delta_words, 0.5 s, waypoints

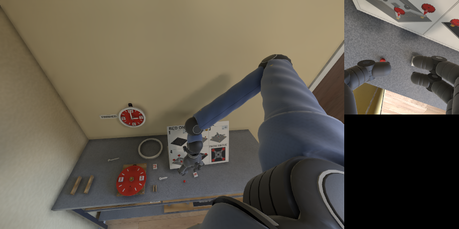R 108 766 381, 0 100 0, 90 0 43, 32, tips 0 -28 159, 15 26 160, -15 26 160. Base. Camera 835, 0 64 77, 100 0 0

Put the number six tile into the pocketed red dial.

R right 39 up 1 away 5 cw 5 close 1t500500500i500500500m500500500 B500500500
